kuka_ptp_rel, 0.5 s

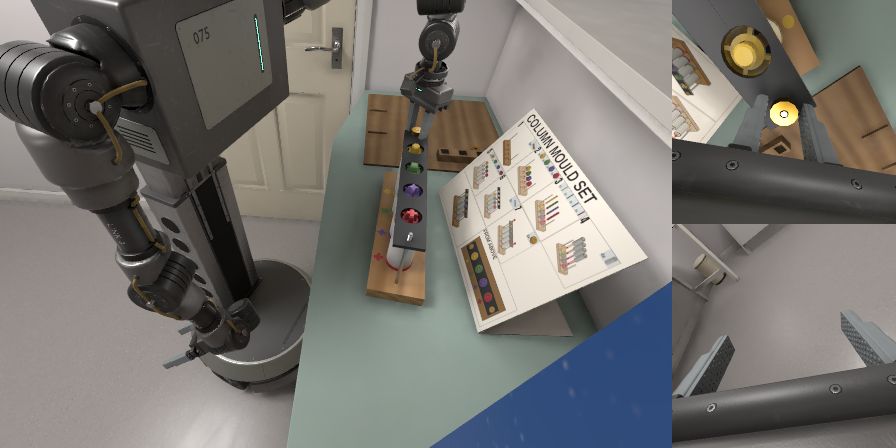R joints -2 6 -21 34 -68 -107 80, 16 -327 587, -71 -60 -37, -47 79 -39, 110. L joints 118 37 -121 126 -67 10 -127, 437 260 1053, 0 0 -100, -85 53 0, 33. Torso joints 803. Base. Camera 541 -473 1487, -26 62 -74, 91 42 2

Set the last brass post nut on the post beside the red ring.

R: PTP_REL {A1 -0.03, A2 -0.13, A3 0.19, A4 0.00, A5 -0.09, A6 -0.28, A7 0.18}
L: PTP_REL {A1 4.51, A2 7.71, A3 0.14, A4 1.19, A5 -1.92, A6 5.23, A7 -1.82}
